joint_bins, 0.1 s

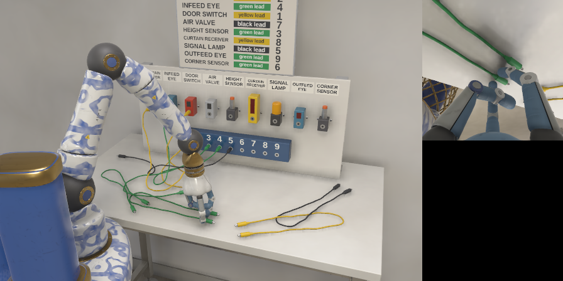R joints 32 22 -30 129 13 29 38, 232 -317 18, -4 -9 -100, -32 -94 10, 28, tips 0 29 102, 17 9 146, -16 10 146. Torso joints 510. Base. Camera -887 -382 781, 91 2 -41, 1 -100 -2

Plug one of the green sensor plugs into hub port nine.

128 129 129 128 129 127 128 51 128 128 128 128 128 128 128 128 128 128 128 128 128
